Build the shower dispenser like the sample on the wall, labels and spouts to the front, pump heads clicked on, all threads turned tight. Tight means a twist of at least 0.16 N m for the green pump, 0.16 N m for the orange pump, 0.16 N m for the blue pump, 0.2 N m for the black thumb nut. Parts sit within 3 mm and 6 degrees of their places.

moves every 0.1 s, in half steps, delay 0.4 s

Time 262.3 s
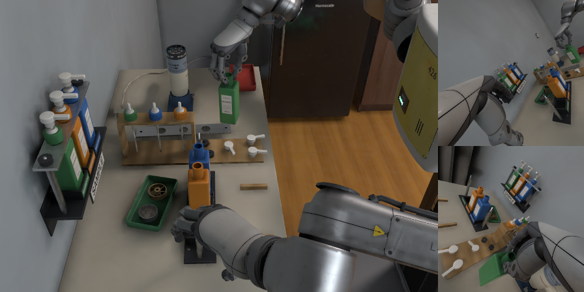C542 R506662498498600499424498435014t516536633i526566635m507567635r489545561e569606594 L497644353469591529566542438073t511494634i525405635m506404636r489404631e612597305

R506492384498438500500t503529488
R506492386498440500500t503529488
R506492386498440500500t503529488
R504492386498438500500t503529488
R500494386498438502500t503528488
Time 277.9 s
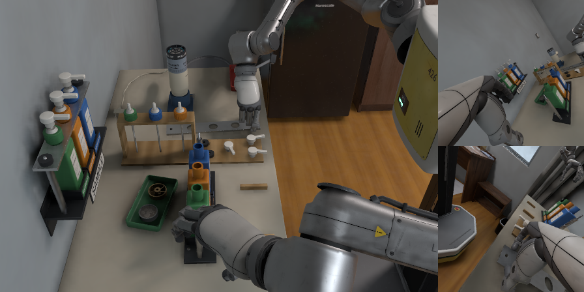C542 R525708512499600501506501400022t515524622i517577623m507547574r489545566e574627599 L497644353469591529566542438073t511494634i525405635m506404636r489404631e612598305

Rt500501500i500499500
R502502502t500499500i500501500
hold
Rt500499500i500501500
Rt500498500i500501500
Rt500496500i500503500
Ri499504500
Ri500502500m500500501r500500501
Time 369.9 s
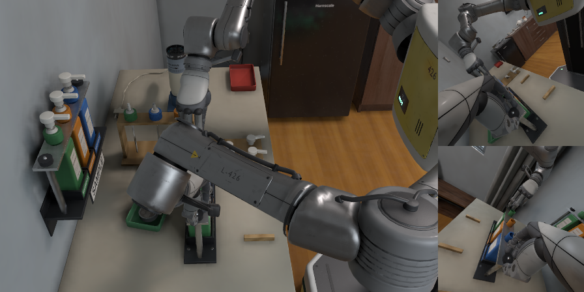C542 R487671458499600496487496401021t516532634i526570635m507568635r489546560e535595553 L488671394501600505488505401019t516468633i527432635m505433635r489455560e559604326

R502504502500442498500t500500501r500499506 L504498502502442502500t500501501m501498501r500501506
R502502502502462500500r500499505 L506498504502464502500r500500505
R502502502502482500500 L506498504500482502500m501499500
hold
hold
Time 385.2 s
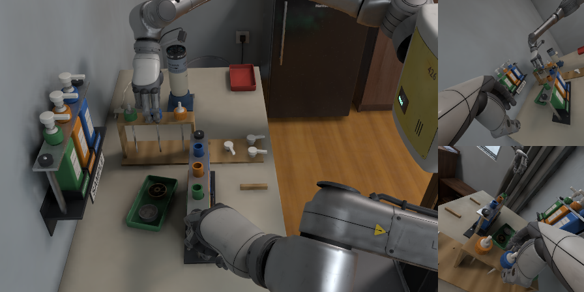C542 R458672480500600497494497400041t514522634i526579636m507579635r489544571e530608550 L498644354469591529565542437029t515472634i526427635m507426635r489457571e613595305

Rt501505500i500495500m500495500
Rt500504499i500497499m500498499
Rt501513496i499494498m499495498r500500498
Rt502522493i498491497m499492496r500500497
R502494502t502522493i498489497m499490496r500500497
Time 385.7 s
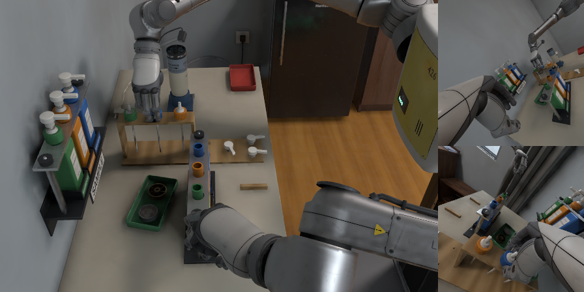C542 R458672480500600497494497400028t515528635i526572636m507573636r489544571e530608550 L498644354469591529565542437029t515472634i526427635m507426635r489457571e613595305

R502476502t502522493i498488496m500489496r500500497
R502452502t501521494r500500497
R502422502t501521494r500500497e502466490
R504400502t501522493i499488497m500490497r500501497e504452486
R504388500t501522493r500501497
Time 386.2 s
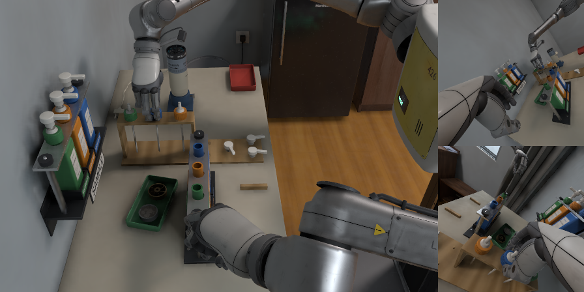C542 R458670480500600497494497400025t515531634i525572635m506572635r489544567e531608550 L497644354469591529565542437029t515472634i526427635m507426635r489457571e613595305

R504392500t501522493r500501497
R506412496500496500500t501522493
R512432490500492500500t501522493r500501498
R520456478500482500500t501522493e492484468
R528472468500472500500t501522493r500501499e487490460
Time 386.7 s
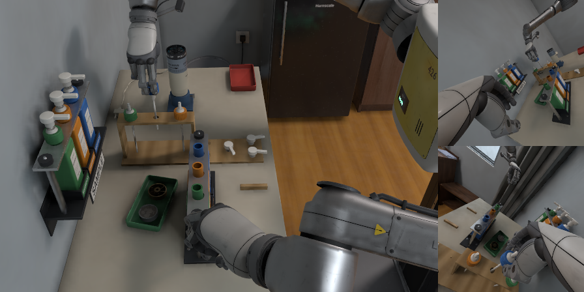C542 R458644480499600497495497400025t515530634i526571635m507572635r489545562e533596549 L498644354469591529565542437029t515472634i526427635m507426635r489457571e613595305

R535482460500464500500t501522493
R537486459500462500500t501522493
R539488457500460500500t501522493
R539490457500462500500t501522493
R539490457500462498500t501522493
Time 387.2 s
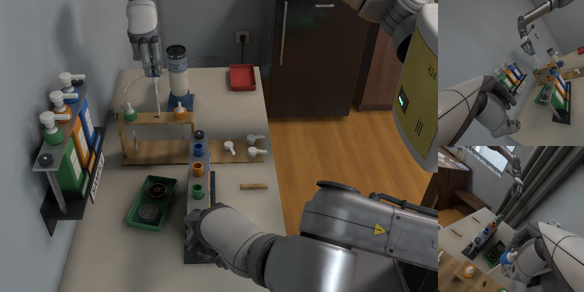C542 R464635472500600497517497401025t515530634i526571635m507572635r489546560e531592542 L498644354469591529565542437029t515472634i526427635m507426635r489457571e613595305

R539492457500462498500t501522493e487502442
R539494455500462500500t501522493
R541492455500462500500t501522493
R541492457500462500500t501522493
R539494457500462500500t501522493
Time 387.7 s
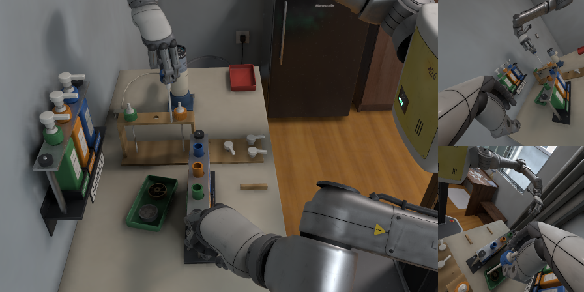C542 R472633462501600497546497411025t515530634i526571635m507572635r489546560e528593531 L498644354469591529565542437029t515472634i526427635m507426635r489457571e613595305

R537496457500462500500t501522493
R537496459500464498500t501522493e497500434
R537494463500472500500t501522493
R532494466500482500500t501522493
R520496480t501522493
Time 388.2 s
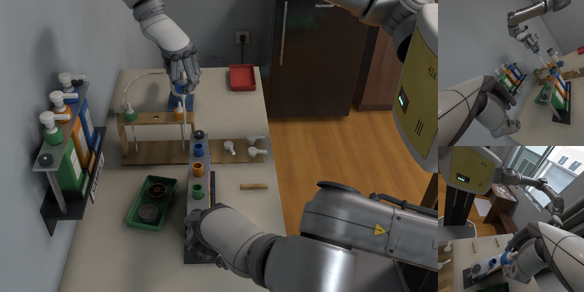C542 R481632450502600498574497432025t515530634i526571635m507572635r489546560e526594518 L498644354469591529565542437029t515472634i526427635m507426635r489457571e613595305

Rt501522493
R502498504t501522493
Rt501522493
Rt501522493
Rt501522493
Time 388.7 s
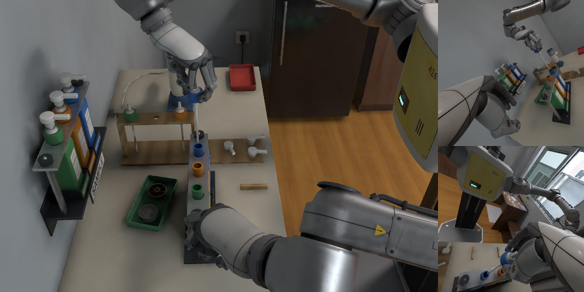C542 R487631442502600498583497444025t515530634i526571635m507572635r489546560e526593511 L498644354469591529565542437029t515472634i526427635m507426635r489457571e612595305

R504510502t501522493
R504530502t501522493
R502558504t501522493
R502582504t501522493e488542508
R502600504t501522493e488548508
R504604502t501522493
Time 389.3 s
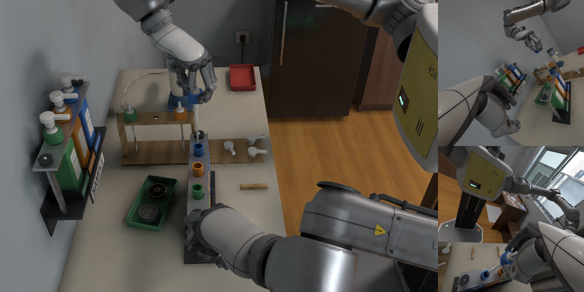C542 R487634442503600498583497444025t515530634i526571635m507572635r489546560e526594512 L498644353469591529565542437029t515472634i526427635m507426635r489457571e612595305

R504590502t501522493
R504566502t501522493
R504540502t501522493
R504516502t501522493
Rt501522493
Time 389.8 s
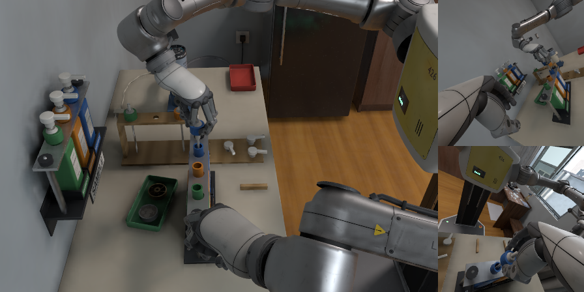C542 R487658442503600498583497444025t515530634i526571635m507572635r489546560e523607516 L497644354469591529566542437029t515472634i526427635m507426635r489457571e613595305

Rt501522493
Rt501522493
R500498504t501522493
R500500504500500498500t501522493
R500508502t501522493i497488496
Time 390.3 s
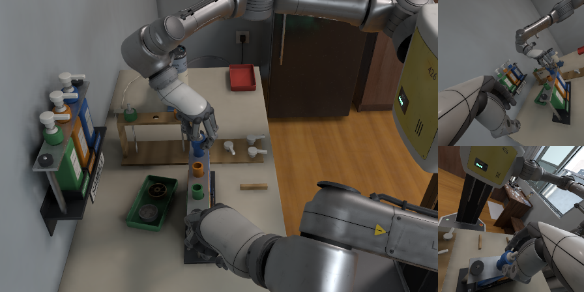C542 R487663442503600498583497444025t515530634i526571635m507572635r489546560e523610517 L498644354469591529565542437029t515472634i526427635m507426635r489457571e613595305

R502518500t501522493e498506486
R502520502t501522493e498508490
Rt501522493
Rt501522493
Rt501522493
Rt501522493
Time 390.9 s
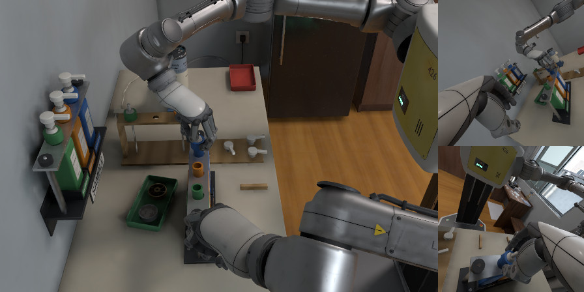C542 R487666443504600498582496444025t515530634i525571635m507572635r489546560e522611516 L498644354469591529565542437029t515472634i526427635m507426635r489457571e613595305

Rt501528490i498485495m499488495e498514494
R504498502t502529489i498484495m499487494e496530496
R504498502t502530489e496548498
Rt501529489m500487495e496550494
R502498502500506500500t501529489e498546498
R502498502500520500500t501529489
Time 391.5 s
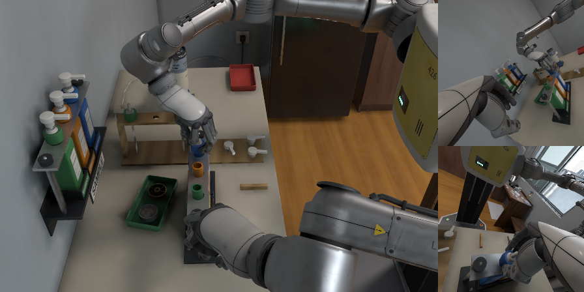C542 R487667443504600498583496444024t515530634i526571635m507571635r489546560e522614517 L498644354469591529565542437029t515472634i526427635m507426635r489457571e613595305

R504498502500542500500t501529490
R504498506500572502500t501528490e511518586
R504498506500598502500t501528490
R504498506498608500500t501527490i498485495m499488495e524492610
R504498504496606500500t500526491i498486496
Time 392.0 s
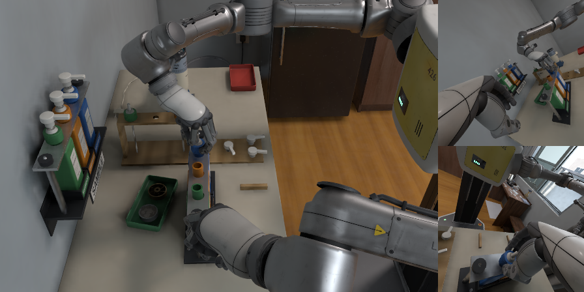C542 R487667442503600498577496436024t515531634i526571635m507571635r489546560e522623522 L497644353469591529565542437029t515472634i526427635m507426635r489457571e613596305

R504498502498604502500t500525492
R504498502498600502500t500525492m500489496
R506498500498596502500t500525492e512470524
R506498500498594502500t500524492i497487496m500490496
R504498500498598502500t500524492
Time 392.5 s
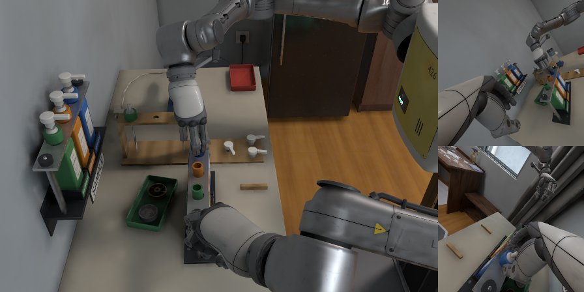C542 R487667443500600498492498400024t515531634i526571635m507571635r489546560e528619547 L498644354469591529565542437029t515472634i526427635m507426635r489457571e613595305

R504500500498604502500t500523492
R502498500500608502500t500525491e477502436
R502498500502610502500t500527491i498486496m499489496
R502498498502610502500t500527491
R502498498502610502500t500527491e478492388
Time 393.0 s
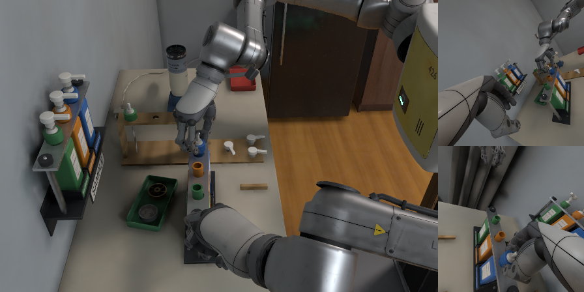C542 R487667443498600497425497434024t515530634i526571635m507571635r489546560e528617547 L498644354469591529565542437029t515472634i526427635m507426635r489457571e612595305

R502498500504608500500t500526491i497485495e488454384
R502498500504606500500t500526491e500412378
R502498502504594500500t500526491i498486495e510408390
R502496502504574500500t500526491e515426412
R502496504504544500500t500527490i498485495m500488495
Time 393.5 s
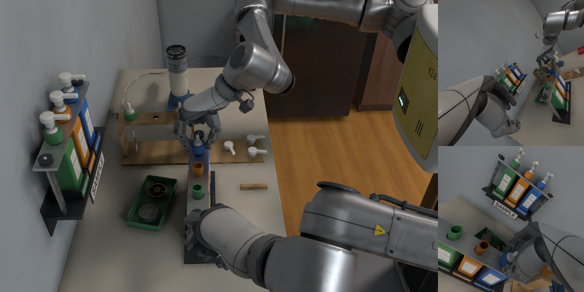C542 R487667442497600499403497525024t515531634i526571635m506571635r489546560e523614523 L498644354469591529566542437029t515472634i526427635m507426635r489457571e612596305

R502496504502518500500t500528490
Rt500528490
Rt500528490i497484495
Rt500524492i498487496m500489496e502494492
R502498502500494502500t500510498i499494499m500495499
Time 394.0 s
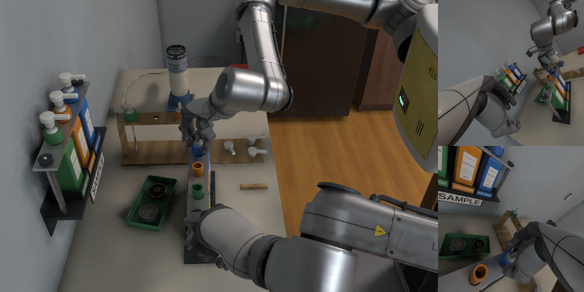C542 R487667442498600503437496577024t515531634i526571635m507571635r489546560e525599506 L498644353469591529565542437029t515472634i526427635m507426635r489457571e612595305

R502498502500484502500t500499500i501500500m499500500e504482502
R502498504500466500500i500501500m500501500e508468516
R502498504500446500500
R502498504500420500500t500500499i499501500m500501500
R502498504498400498500t500499500i500502500m500502500
